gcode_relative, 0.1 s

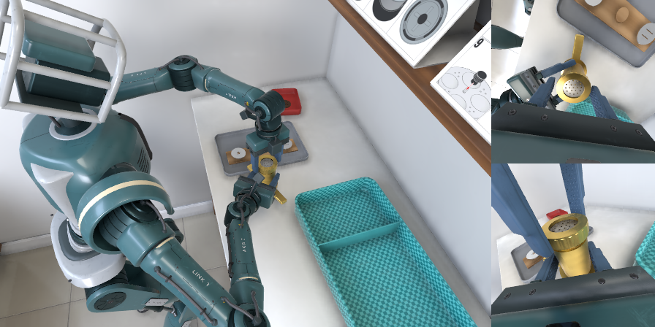R 454 -132 92, 80 54 -25, 56 -83 0, 53. L 450 -134 149, 0 0 -100, 100 0 0, 67. Base. Camera 65 -679 902, 33 57 -75, 86 -52 -2

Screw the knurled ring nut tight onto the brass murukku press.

T1 G91 G1 X0.0 Y0.0 Z0.0 A0.0 B0.0 C0.0 S43.7
T2 G91 G1 X0.1 Y-0.9 Z-0.4 A0.0 B0.0 C0.2 S28.0
